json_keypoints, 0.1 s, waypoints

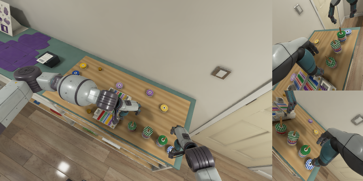R 575 -413 188, 1 -1 -100, 96 28 0, 73, tips 21 11 154, 30 104 155, 5 105 155. L 597 -115 191, 0 0 -100, -77 64 0, 73, tips 22 -11 153, 30 -104 155, 5 -105 155. Base. Camera 280 -222 944, 55 16 -82, 42 -90 10
{"right": {"points": [573.7, -412.1, 308.4, 529.8, -426.1, 188.2, 619.2, -399.8, 188.6], "thumb": [21.1, 11.1, 153.5], "index": [30.0, 104.2, 154.6], "middle": [5.4, 105.3, 155.1]}, "left": {"points": [596.8, -114.4, 310.5, 561.3, -85.2, 190.3, 633.1, -144.5, 190.8], "thumb": [21.7, -11.2, 153.4], "index": [30.0, -104.4, 154.9], "middle": [5.3, -105.1, 154.8]}, "base": [0.0, 0.0, 0.000]}

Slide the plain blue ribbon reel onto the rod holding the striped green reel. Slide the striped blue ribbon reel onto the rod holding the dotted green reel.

{"right": {"points": [566.4, -447.6, 251.5, 522.2, -459.7, 131.3, 611.8, -437.0, 131.6], "thumb": [21.2, 10.3, 153.5], "index": [30.0, 103.8, 154.6], "middle": [5.5, 104.9, 155.1]}, "left": {"points": [621.8, -35.8, 303.8, 585.0, -7.7, 183.6, 659.5, -64.9, 184.1], "thumb": [21.8, -10.6, 153.4], "index": [29.9, -104.0, 155.0], "middle": [5.3, -105.3, 154.9]}, "base": [0.5, -0.1, 0.000]}
